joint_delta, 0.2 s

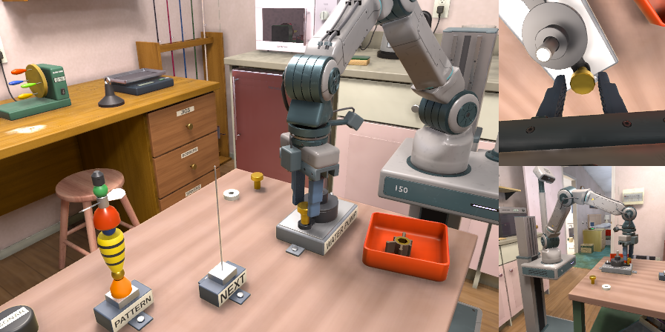R joints 34 37 31 82 -20 66 -150, 620 -144 1040, 1 -1 -100, 51 86 0, 38. Torso joints 538. Base. Camera 1187 113 1395, -76 -50 -41, -54 84 -3

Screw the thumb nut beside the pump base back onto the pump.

R502501503500496501480500 B500500500
